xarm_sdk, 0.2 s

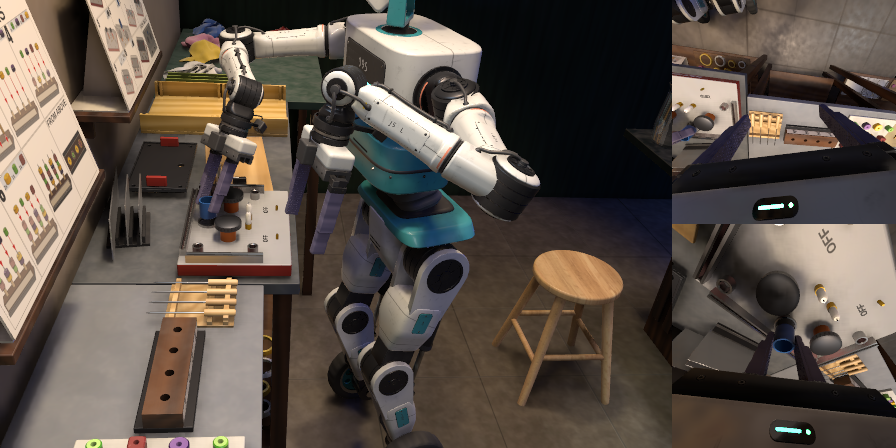R 498 4 87, 38 17 -91, -40 92 1, 37. L 397 350 212, 21 0 -98, 0 100 0, 128. Base. Camera 746 1279 806, -35 -79 -51, -93 37 7
right.set_servo_cartesian([498.4, 3.6, 86.5, 179.5, 24.8, -156.8])
right.set_gripper_position(243)
left.set_servo_cartesian([396.9, 350.2, 212.1, 180.0, 12.4, 179.9])
left.set_gripper_position(850)
base.move(0.0, 0.0, 0.0)

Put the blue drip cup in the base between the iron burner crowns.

right.set_servo_cartesian([498.3, 3.7, 79.5, 180.0, 25.4, -156.6])
right.set_gripper_position(177)
